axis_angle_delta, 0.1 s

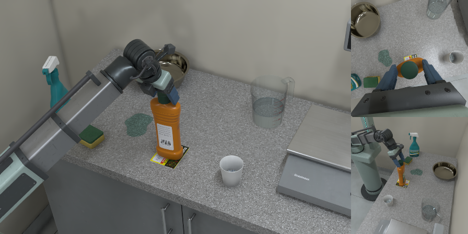R 351 700 1114, 4 41 -91, 100 -8 0, 66. Camera 1084 -428 2189, -40 64 -65, 88 48 -6

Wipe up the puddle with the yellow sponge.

position: -0.3 -1.1 2.6; rotation: 0.00 0.00 1.00 0.5; gripper: 9.4
